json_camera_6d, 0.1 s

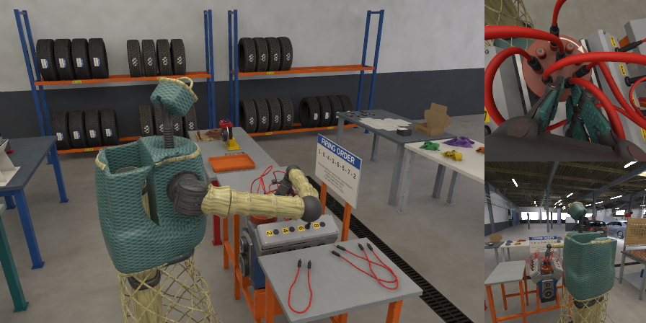R 195 242 2118, -42 79 44, 25 -37 90, 15. Base. Camera 1128, -1 -93 -37
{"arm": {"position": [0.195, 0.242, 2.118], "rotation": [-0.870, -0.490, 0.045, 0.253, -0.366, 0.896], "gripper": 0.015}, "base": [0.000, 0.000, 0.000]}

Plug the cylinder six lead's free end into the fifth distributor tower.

{"arm": {"position": [0.195, 0.245, 2.119], "rotation": [-0.873, -0.486, 0.048, 0.251, -0.361, 0.898], "gripper": 0.000}, "base": [0.000, 0.000, 0.000]}
